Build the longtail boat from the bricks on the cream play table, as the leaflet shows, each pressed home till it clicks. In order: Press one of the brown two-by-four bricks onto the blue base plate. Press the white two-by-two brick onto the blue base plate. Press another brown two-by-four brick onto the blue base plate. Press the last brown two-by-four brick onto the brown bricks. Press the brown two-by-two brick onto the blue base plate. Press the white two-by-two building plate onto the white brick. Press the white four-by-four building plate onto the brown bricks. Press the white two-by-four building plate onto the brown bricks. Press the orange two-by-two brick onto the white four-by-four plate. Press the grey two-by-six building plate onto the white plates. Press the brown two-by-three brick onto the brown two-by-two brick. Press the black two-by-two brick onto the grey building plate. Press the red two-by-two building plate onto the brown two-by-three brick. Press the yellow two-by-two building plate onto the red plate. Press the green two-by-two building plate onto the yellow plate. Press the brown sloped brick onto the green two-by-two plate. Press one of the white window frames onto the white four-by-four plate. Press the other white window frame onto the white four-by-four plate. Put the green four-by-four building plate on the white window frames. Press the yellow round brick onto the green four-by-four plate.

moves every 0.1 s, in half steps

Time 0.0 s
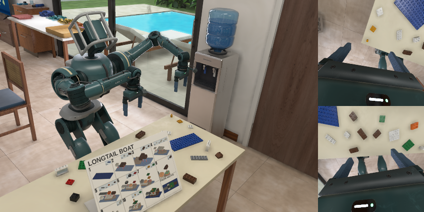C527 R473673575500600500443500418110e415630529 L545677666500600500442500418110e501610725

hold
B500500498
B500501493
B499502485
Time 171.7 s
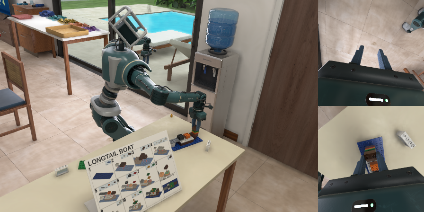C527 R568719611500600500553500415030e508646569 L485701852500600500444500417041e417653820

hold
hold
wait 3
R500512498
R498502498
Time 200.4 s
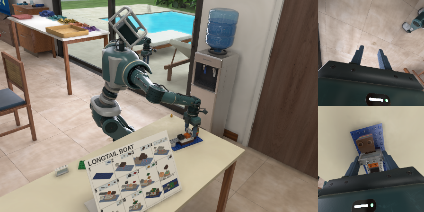C527 R560725606500600500553500415063e502642567 L485701852500600500444500417041e417653820

R500516500
R500520500
R500518500500500500500
hold
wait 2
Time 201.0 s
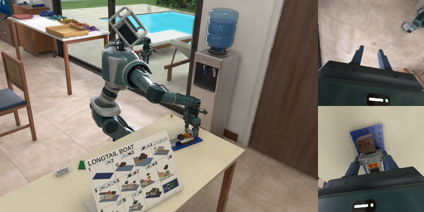C527 R560726606500600500553500415063e502643567 L485701852500600500444500417041e417653820

hold
R500508500
R500502500500500500510
R500500500
R500500498
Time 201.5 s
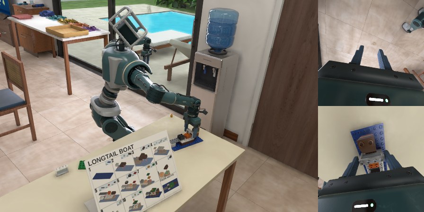C527 R560726606500600500553500415073e502643567 L485701852500600500444500417041e417653820

hold
hold
hold
R500482500
R500462500
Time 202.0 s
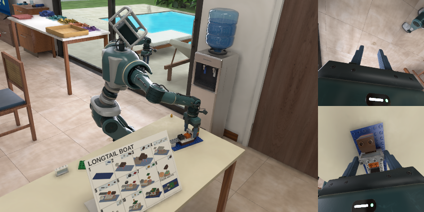C527 R560725606500600500553500415073e502642567 L485701852500600500444500417041e417653820

R500440500
R500430500
R500434502
R500450500e490504496
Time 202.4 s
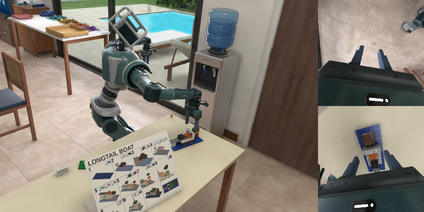C527 R560711606501600500553500415073e498640566 L485701852500600500444500417041e417653820

hold
R500504500
hold
hold
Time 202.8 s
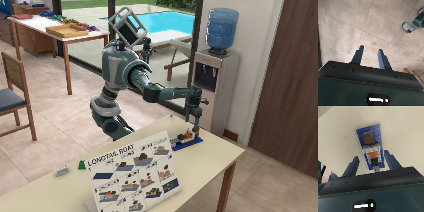C527 R560709606500600500553500415073e498641566 L485701852500600500444500417041e417653820

hold
B500500499
B500501494
B499504485
B498506474
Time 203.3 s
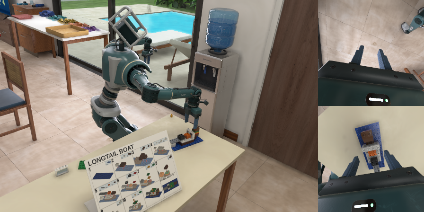C527 R558709604500600500552500414073e495641565 L488701852500600500442500418041e420653821

R500500500 B498509464
B498511454
B498513445
B497514437
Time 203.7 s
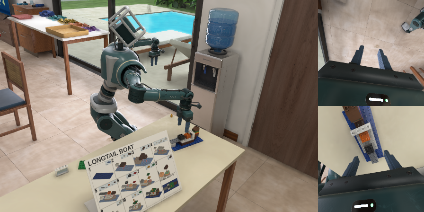C527 R543709593500600500540500408073e476641563 L506701848500600500432500426041e435653826

B497516431
B497518427
B497519422
B497519420
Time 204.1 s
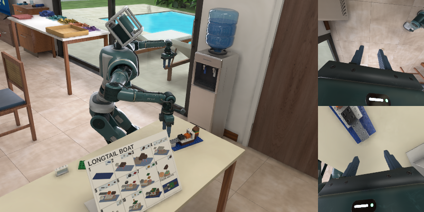C527 R517709579500600500519500402073e444641564 L535701836500600500418500443041e461653830

B497518420
B497519420
B497518423
B497517426
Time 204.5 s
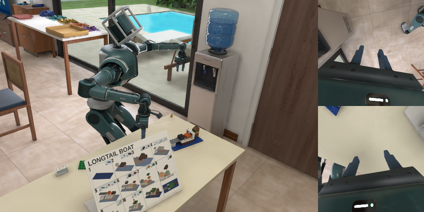C527 R485709571500600500496500400073e411641573 L564701816500600500407500464041e490653828

B497516431
B497514439
B497513446
B498511455
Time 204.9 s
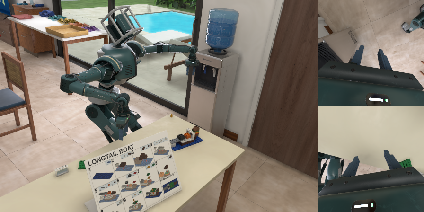C527 R459709570500600500477500403073e387641586 L582701796500600500402500482041e512653821

B498508464
B499505475
B499503486
hold
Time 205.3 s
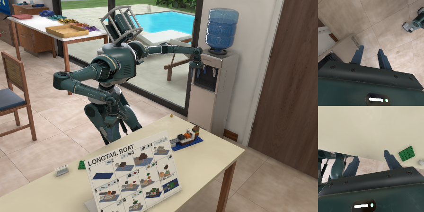C527 R448709571500600500469500405073e377641593 L589701786500600500400500490041e521653817

hold
hold
hold
hold
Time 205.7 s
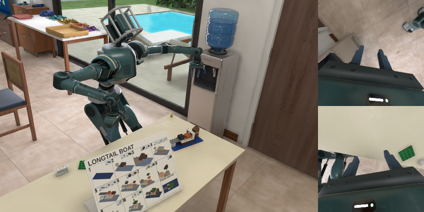C527 R448709571500600500469500405073e377641593 L589701786500600500401500490041e521653817

R481502485500504500513
R461506467500510500500
R440512450500518500500
R426514436500522500500
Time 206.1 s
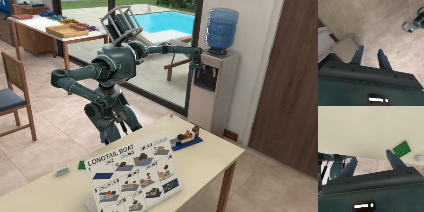C527 R440710565500600500462500407086e374639595 L589701786500600500400500490041e521653817

R418516429500522500500
R414516427500524500500
R414516429500524500500e488498510
R414514429498524500500e492504506
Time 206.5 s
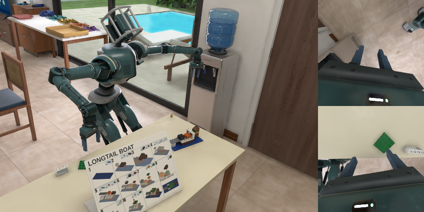C527 R420714547501600500445501417086e370638599 L589701786500600500400500490041e521653817

R416514427498524500500e500508498
R416514427500524502500e510510490
R418516429500522502500
R416516429498522500500
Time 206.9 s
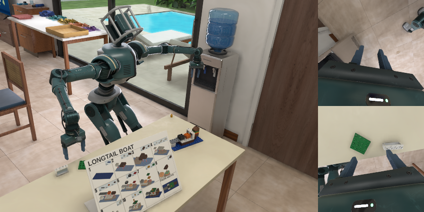C527 R404717534500600501433501426086e372640597 L589701786500600500400500490041e521653817

R420514433498522500500
R426514438498520502500
R448520454500516502500
R471526473
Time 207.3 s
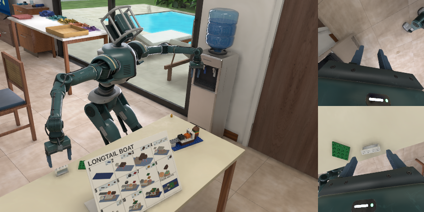C527 R388722520500600501422501437086e378644592 L589701786500600500400500490041e521653817

R490518488498504500500
hold
hold
hold
hold
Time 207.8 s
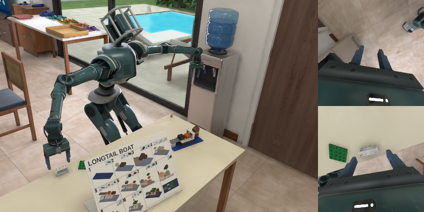C527 R387723520500600500422500438086e380645591 L589701786500600500400500490041e521653817

hold
R508522504500498500500
R516544505
R514552504
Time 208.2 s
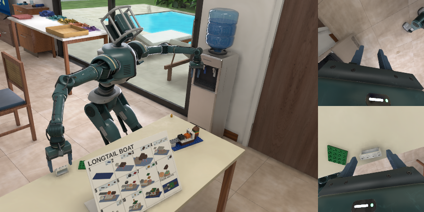C527 R390729520500600500422500437086e381646590 L589701786500600500400500490041e521653817

R504548500
R500528500
R500510500
hold
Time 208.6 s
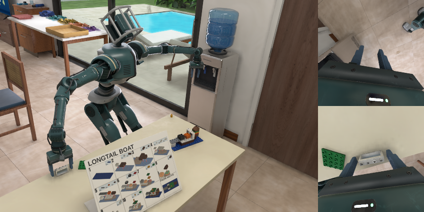C527 R390734521500600500422500437086e384647588 L589701786500600500400500490041e521653817

R500500500500498500460
R500500500500498500460
R500500500500500500464
hold
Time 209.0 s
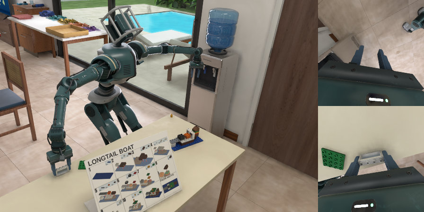C527 R390734521500600500422500437063e384647588 L589701786500600500400500490041e521653817

hold
hold
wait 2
R504478502
R512458506500498500500
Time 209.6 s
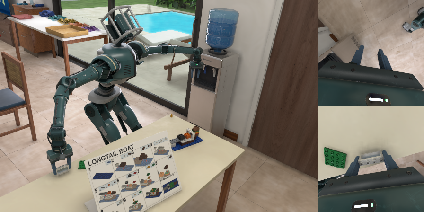C527 R390731521500600500422500437063e383647589 L589701786500600500400500490041e521653817

R535460519500490500500
R561472530502484500500
R583482539502478500500
R596486545500476500500
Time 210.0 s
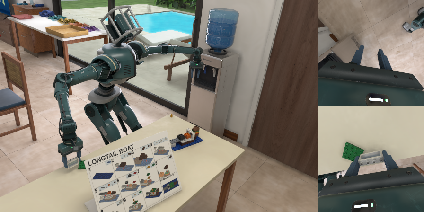C527 R405725527500600500432500427063e378643592 L589701786500600500400500490041e521653817

R600488549500476500500
R602488549502474500500
R602488549502474500500
R602488549500474498500
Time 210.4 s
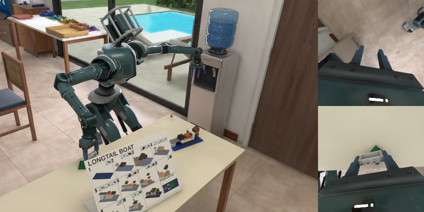C527 R426722538499600500447500415063e379643591 L589701786500600500400500490041e521653817

R600488549500474498500
R600488549502474500500
R604488549502474500500
R602488547500476500500
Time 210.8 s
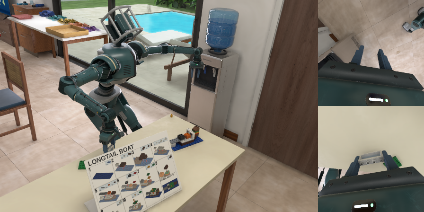C527 R445720547500600500462500408063e386645588 L589701786500600500400500490041e521653817

R600486549500476500500
R600486549500474500500
R600488549502474500500
R602488549502474500500e571516478
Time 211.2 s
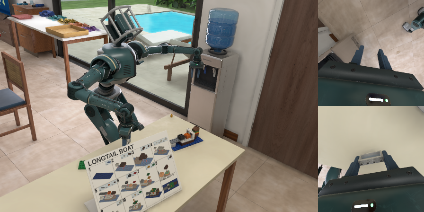C527 R469717559499600500482500402063e398650583 L589701786500600500400500490041e521653817

R600488549500474498500
R600486547500474498500
R600488549500476500500
R602486549500474500500
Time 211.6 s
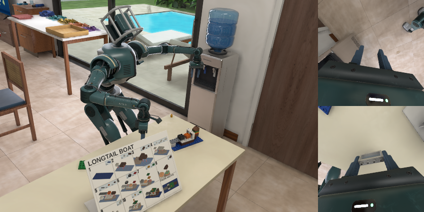C527 R491714569500600500501500400063e415653580 L589701786500600500400500490041e521653817

R600488549500474500500
R602486549500474498500
R600486549500476498500e594500513
R602486551500474500500e599496521
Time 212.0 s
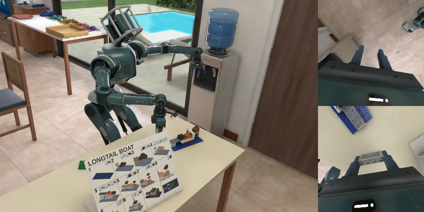C527 R513711579500600500520500402063e435655581 L589701786500600500400500490041e521653817

R600488549500474500500
R600488549500474498500
R600488547498476498500
R600486549498476498500
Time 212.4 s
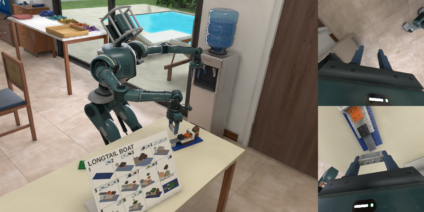C527 R534709590500600500538500408063e457655589 L589701786500600500400500490041e521653817

R594486547500476500500
R583490539500478500500
R557504526498484498500
R533516515498492498500
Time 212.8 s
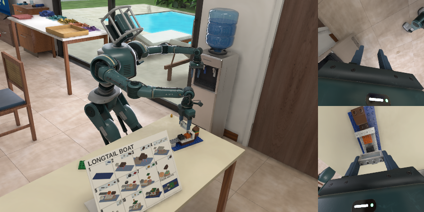C527 R549708597500600500551500414063e474653601 L589701786500600500400500490041e521653817

R512516506
hold
hold
R500500498
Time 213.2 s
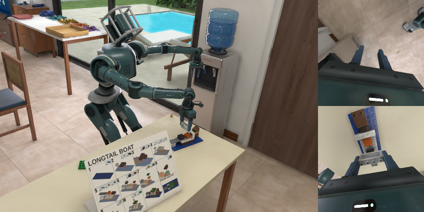C527 R550709598500600500551500414063e475654603 L589701786500600500400500490041e521653817

hold
hold
hold
R502508508500496500500
R504518514
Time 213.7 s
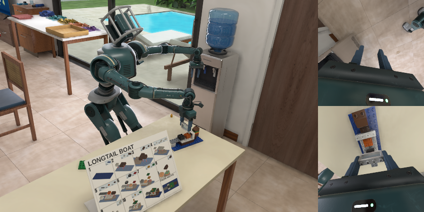C527 R551711598500600500552500415063e476655603 L589701786500600500400500490041e521653817

R502530512500496500500
R500538504
R500540500e500514504
R500534500e498508502
